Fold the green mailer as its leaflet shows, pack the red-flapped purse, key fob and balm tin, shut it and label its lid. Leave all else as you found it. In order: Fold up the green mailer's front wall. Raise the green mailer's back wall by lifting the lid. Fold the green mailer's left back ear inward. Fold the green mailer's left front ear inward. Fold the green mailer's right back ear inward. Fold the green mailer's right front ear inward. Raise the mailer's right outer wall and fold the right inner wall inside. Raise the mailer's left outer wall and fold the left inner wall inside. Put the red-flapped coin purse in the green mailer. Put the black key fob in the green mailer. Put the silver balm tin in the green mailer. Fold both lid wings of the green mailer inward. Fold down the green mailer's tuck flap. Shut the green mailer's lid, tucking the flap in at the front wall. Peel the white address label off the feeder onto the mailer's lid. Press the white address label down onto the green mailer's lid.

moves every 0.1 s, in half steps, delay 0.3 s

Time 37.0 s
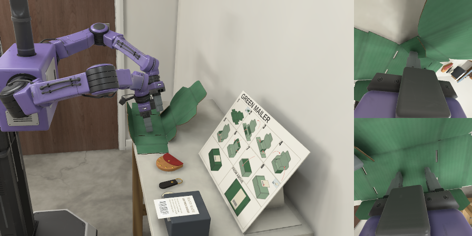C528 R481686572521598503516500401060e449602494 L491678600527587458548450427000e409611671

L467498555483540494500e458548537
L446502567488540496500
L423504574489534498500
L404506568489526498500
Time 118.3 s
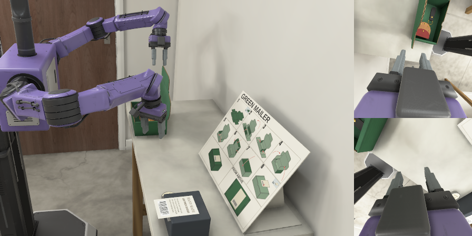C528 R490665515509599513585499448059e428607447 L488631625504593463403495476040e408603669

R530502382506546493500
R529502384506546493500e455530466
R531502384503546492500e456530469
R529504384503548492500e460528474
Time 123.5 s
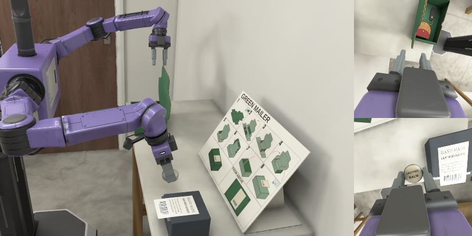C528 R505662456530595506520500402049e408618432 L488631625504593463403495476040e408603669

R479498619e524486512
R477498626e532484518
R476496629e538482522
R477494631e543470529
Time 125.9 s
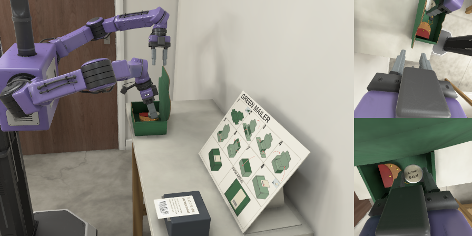C528 R487674573530595505519499402049e448600492 L488631625504593463403495476040e408603669

R502526499
hold
hold
hold
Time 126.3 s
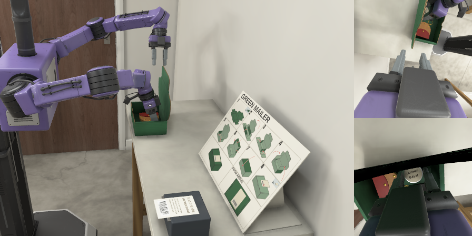C528 R489683573530595506519500402057e449604493 L488631625504593463403495476040e408602669

R497480499
R495458498
R489426498e486464486
R481408494500498500497e482458481
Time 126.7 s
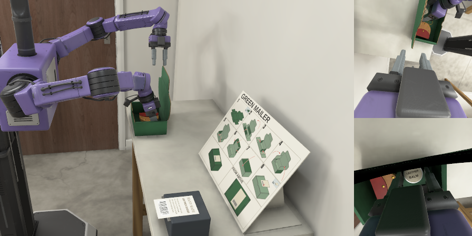C528 R489684573530595506519500402057e449604493 L488631625504593463403495476040e408602669

R475400484498490501500e479458467
R475406473497480503500e479464455
R481430460497470503500e482484441
R488452451496462506497
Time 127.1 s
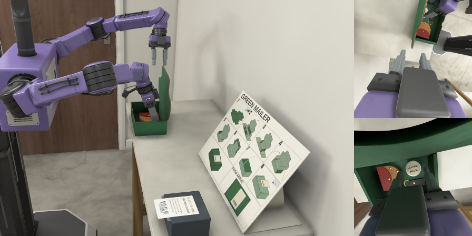C528 R486669572531595507521500402054e447597490 L488631625504593463403495476040e408603669

R495468446496458506500
R497472446496456506497
R497472446496454506500
R495472446496454506497e484520442
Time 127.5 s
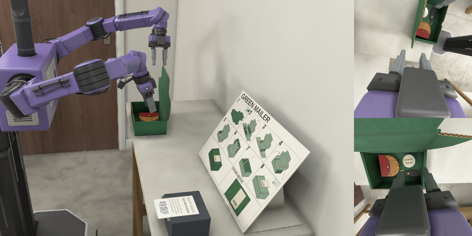C528 R483659564526596511541499409051e444596479 L488631625504593463403495476040e408603669

R495472448498454505500e484522446
R498472449498456505497e484520451
R505474451499456503500e484518457
R509474456501456502500e488524462
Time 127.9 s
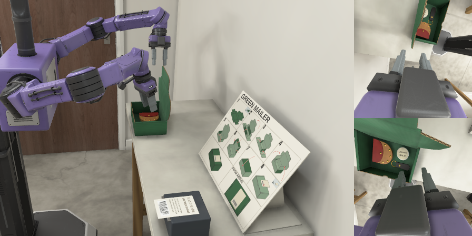C528 R482654555520597516565499424045e441599468 L488631625504593463403495476040e408603669

R516476464506456500500e490526467
R524476472511456500500
R531478480515456499500
R537480484516458498497
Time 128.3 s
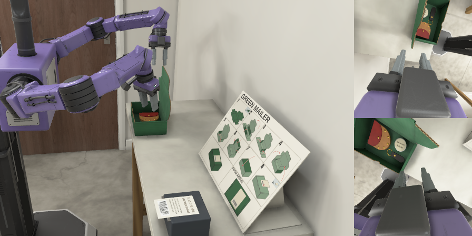C528 R484649547513597521583501444042e438603461 L488631625504593463403495476040e408602669

R541480489518458497500
R541480491520460497500
R542480493520460497500
R542480493522460496500
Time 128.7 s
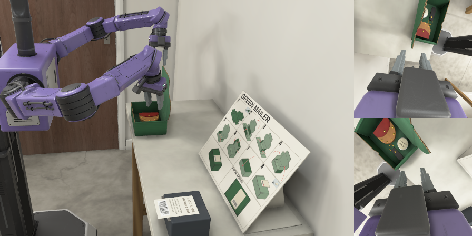C528 R490645544507594533595504468039e438607458 L488631625504593463403495476040e408603669

R542482493522460496500e516528513
R542482493522460496500
R540482493520462497500
R536482493518464496500
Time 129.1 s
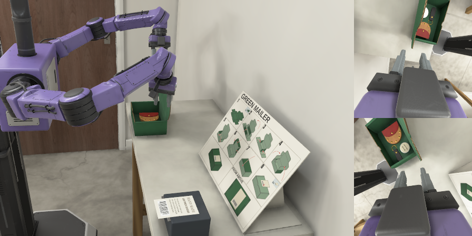C528 R497642543499589545600505493039e440611460 L488631625504593463403495476040e408603669

R529484493516470496500
R522488496512478498500
R512494498
R506498498502494499500
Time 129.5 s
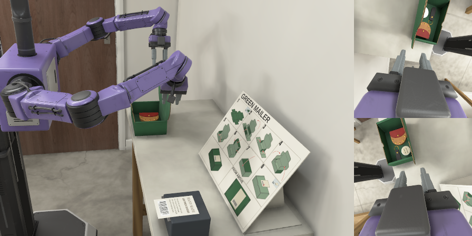C528 R504639541489583554599503515039e443613464 L488631625504593463403495476040e408603669

hold
hold
hold
R498514511 L502518493499502498500
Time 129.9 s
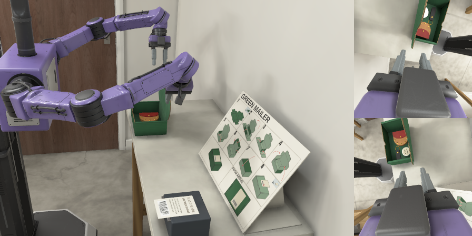C528 R505638541486582556598502521039e444614467 L488631625504593463403495476040e408603669

R498532522500498500500 L503536486501504497500
R496552536501496502500 L506560476501508497500
R498564541501494502500 L509572473501510497500e510536503
R496562540 L507570474
R494554536e513528517 L506560476499504498500
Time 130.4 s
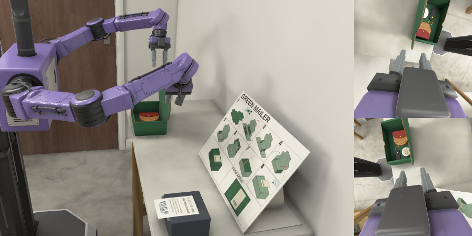C528 R505641543486582556598502522039e445615468 L488635623504593463403496478040e409604669

R492542529 L501548480
R492534524500500500500 L500540483
R493522515 L500524489
L500512496
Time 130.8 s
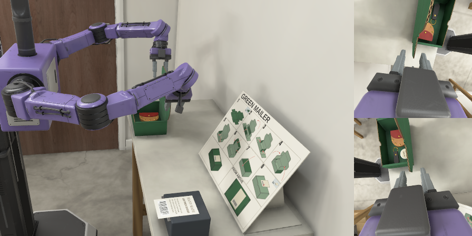C528 R505652550484582555597503524039e447620470 L490647619504593463402497482040e410610670

hold
R500500500500500500494 L500500500500500500494
R500498500
R500498500500500500494 L500500500500500500494
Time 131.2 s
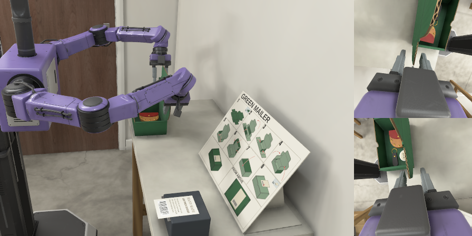C528 R504656553484582555597503524039e447621471 L490651617504593463402497482040e411611670

hold
R500500500500500500494 L498500501500500500494
hold
R500500500500500500494 L500498500500500500494
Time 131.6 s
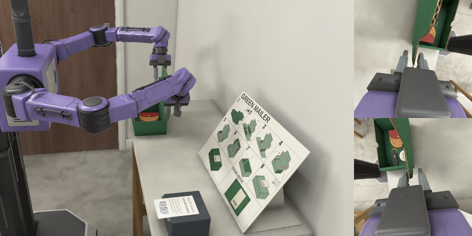C528 R504655553484582555597503524027e447621471 L490651617504593463402497482028e411611670

hold
R500500500500500500494 L500498500500500500494
L499500498
R500500500500500500497 L499500498500500500497
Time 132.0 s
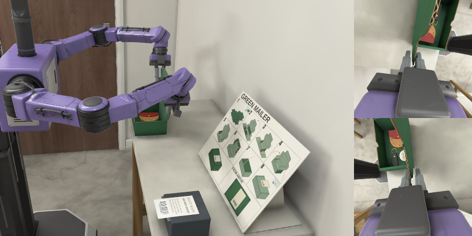C528 R504655553484582555597503524015e447621471 L490651617504593463402497482016e411611670

L500500500
L500500500500500500497
hold
R498500501500500500497
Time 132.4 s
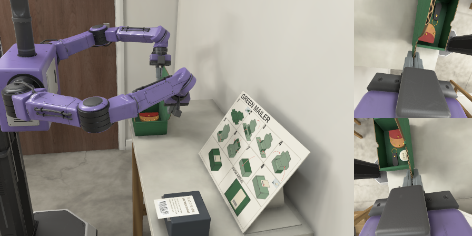C528 R504655553484582555597503524006e447621471 L490651617504593463402497482006e411611670

R496500500500506500500 L497500499500494500500
R494500500500514500500 L495500498499486498500
R489500500499526498500 L490500497501476497500
R485500499501534497504 L488500496501468497500
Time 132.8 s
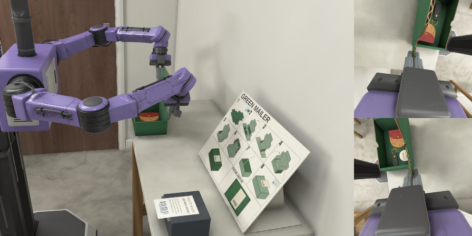C528 R504655553484582555597503524006e447621470 L490651617504593463402497482006e411611670

R481500501501540497500 L487500494501462497500
R480500499501542497500 L486500492501458497500
R481500501499544496500e473496457 L486500490500458496500
R480502503500544496500 L484500491500456496500e472494521
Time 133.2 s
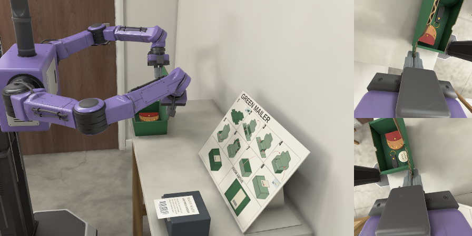C528 R502655552494582557600502508006e443620463 L488651617511593464405498467006e407610673

R479502506502544493500 L483502489500456494500
R479502506502544493500 L482502487500456494500
R479502508502544493500 L484502487500456494500
R479504508503544492500 L486502486499456492500
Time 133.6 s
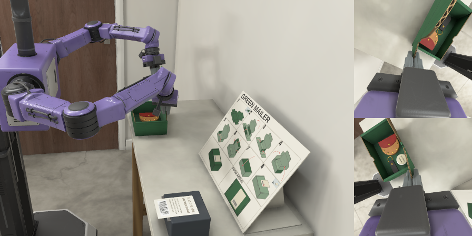C528 R499655552511582557598499481006e439619456 L486651616522592469417501444006e402608677

R480504510505544492500 L486504486499456492500
R480506510505542492500 L485504484498458490500
R480506510505542492500 L485504484498458490500e492488501
R481506512505542490500 L487506483498458488500
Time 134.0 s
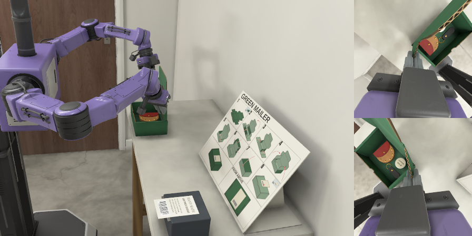C528 R495656553530580553590495456006e435616452 L483651614534591476435505424006e398605679

R483506511507544491500 L487506483498456488500
R485506512507544491500 L489506483496456489500
R486506514508544493500e520494525 L491506482496458491500
R486506514508544493500 L492506484495458491500
